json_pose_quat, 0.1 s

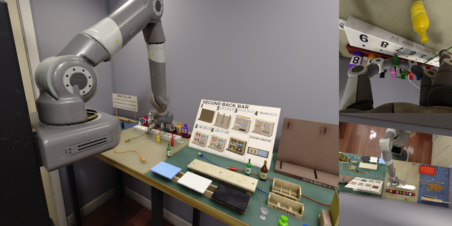R 641 183 912, 52 32 -80, -51 86 1, 6, tips 0 -16 157, 30 114 165, 0 13 159, -30 115 165. Base. Camera -106 -501 1275, 73 64 -25, 66 -75 1
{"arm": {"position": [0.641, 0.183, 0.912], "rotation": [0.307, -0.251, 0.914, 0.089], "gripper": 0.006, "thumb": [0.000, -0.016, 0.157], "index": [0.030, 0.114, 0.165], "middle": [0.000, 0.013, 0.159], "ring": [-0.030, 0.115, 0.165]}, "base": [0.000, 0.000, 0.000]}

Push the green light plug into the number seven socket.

{"arm": {"position": [0.641, 0.183, 0.911], "gripper": 0.000, "thumb": [0.000, -0.002, 0.148], "index": [0.030, 0.106, 0.170], "middle": [0.000, -0.010, 0.145], "ring": [-0.030, 0.107, 0.170]}}
